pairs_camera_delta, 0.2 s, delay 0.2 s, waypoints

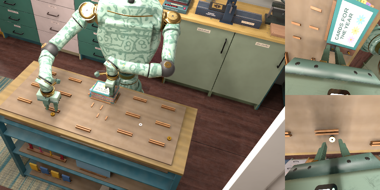R -496 72 1401, -10 69 72, 99 17 -2, 39. L -179 -18 1505, -9 68 72, 24 -69 68, 17. Base. Camera 1166, 10 -69 -72

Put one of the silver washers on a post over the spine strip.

R: position x=+1 y=+0 z=+0 | L: position x=+0 y=+1 z=+1 rotation rx=-0.5 ry=+0.4 rz=+0.6 grip=-17 | base forward=+0 left=+0 turn_left=+0.0
